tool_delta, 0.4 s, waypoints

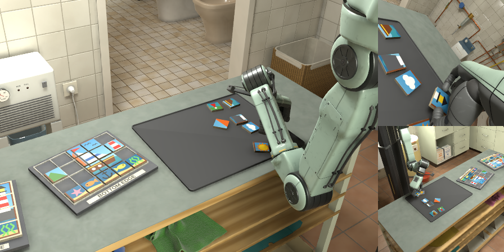R 306 843 1222, 12 99 -9, 64 -1 77, 24, tips 22 26 129, 23 86 131, 8 52 80, -13 49 72. Base. Camera 891, 2 57 82, 100 -4 0

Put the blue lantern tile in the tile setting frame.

R539461492495500465485t500508497i501491497m500501496r500501496 B500500500
